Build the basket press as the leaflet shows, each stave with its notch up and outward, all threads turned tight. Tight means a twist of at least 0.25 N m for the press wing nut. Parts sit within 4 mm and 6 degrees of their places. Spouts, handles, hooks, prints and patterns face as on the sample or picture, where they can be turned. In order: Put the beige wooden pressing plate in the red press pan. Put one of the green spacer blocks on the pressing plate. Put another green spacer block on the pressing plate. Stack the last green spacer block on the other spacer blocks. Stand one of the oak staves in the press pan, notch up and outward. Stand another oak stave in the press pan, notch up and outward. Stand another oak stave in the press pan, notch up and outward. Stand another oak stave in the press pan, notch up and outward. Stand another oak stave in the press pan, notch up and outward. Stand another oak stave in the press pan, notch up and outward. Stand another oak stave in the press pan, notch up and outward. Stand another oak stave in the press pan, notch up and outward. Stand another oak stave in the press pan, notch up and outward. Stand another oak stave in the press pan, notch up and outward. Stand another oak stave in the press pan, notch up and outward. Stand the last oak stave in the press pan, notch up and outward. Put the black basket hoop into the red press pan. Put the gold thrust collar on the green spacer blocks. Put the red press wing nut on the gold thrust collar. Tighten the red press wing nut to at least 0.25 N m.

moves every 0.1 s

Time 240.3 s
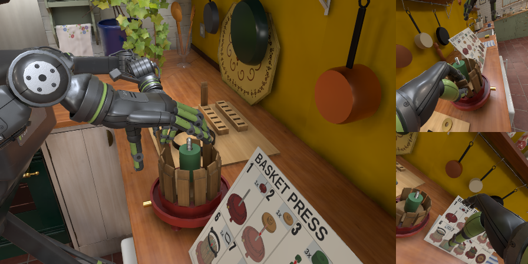C531 R486574357531594513587466535096t515488623i521606624m504606625r487607622l472604602e399567293 L473610420501588453426533559006t515465624i523444626m507443625r489457556l478458551e430594528

L495499501503499500500
L498499501503500502500
L501499498503500504500
L503499497504500505500
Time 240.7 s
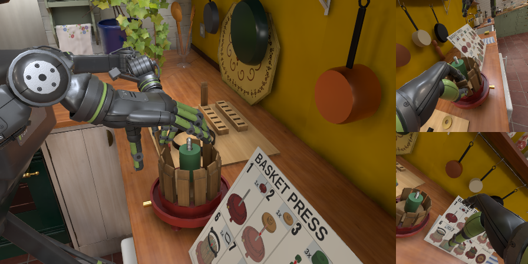C531 R486574357531594513587466535096t515488623i521606624m504606625r487607622l472604602e399566293 L473610420498590456425528560007t515465624i523444626m507443625r489457556l478458551e432591527

L504499496505500505500
L504499496505500505500
L504499496504500505500
L504499497504500504500
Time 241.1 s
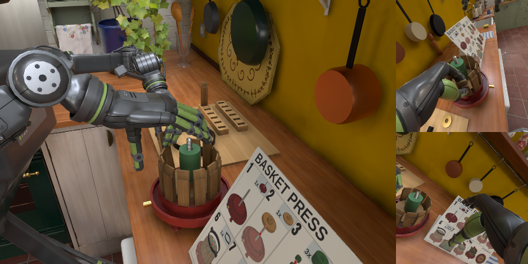C531 R486574357531594513587466535096t515488623i521606624m504606625r487607622l472604602e399566293 L475610418491592462423518562006t515465624i523444626m507443625r489457556l478458551e436588522

L503499497505500504500
L503500497504500504500
L503501496503500504500
L503501497504500504500
